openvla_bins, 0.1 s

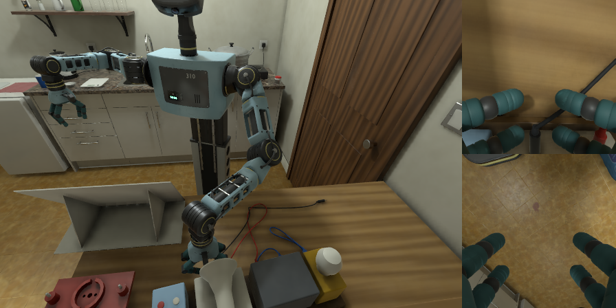R -693 -154 902, -2 79 61, -49 52 -70, 64, tips 19 -40 131, 19 40 131, -19 40 131, -19 -39 131. L -78 346 635, 1 84 54, 97 -14 21, 24, tips 19 20 109, 19 -20 109, -19 -20 109, -19 20 109. Base. Camera 697, 2 -79 -61

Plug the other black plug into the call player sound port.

128 128 128 128 128 128 146 128 128 128 128 128 128 128 128 128 128 128 128 137 118 129 128 121 123 54 128 128 128 128 128 128 128 128 128 128 128 128 128 128 128
